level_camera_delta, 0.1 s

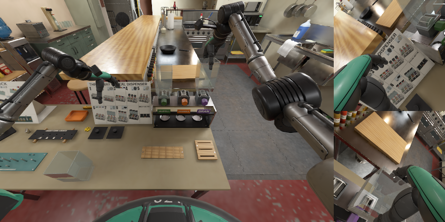R 214 245 585, 6 99 -13, 0 13 99, 95, tips 16 -8 124, 21 105 124, 4 100 126, -13 99 122, -28 105 101. L -274 323 434, -2 100 1, -31 0 -95, 96, tips 15 17 120, 21 -111 121, 4 -111 123, -12 -112 119, -28 -109 99. Base. Head 0 45. Camera 1457, 0 72 70, 100 0 0

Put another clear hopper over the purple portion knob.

R499499500500500500485t500528503i500481504m500490500r500495501l500499501 L460533480499506499500t500500500i500499500m500500499r500500499l500500500 B500500500 E500500
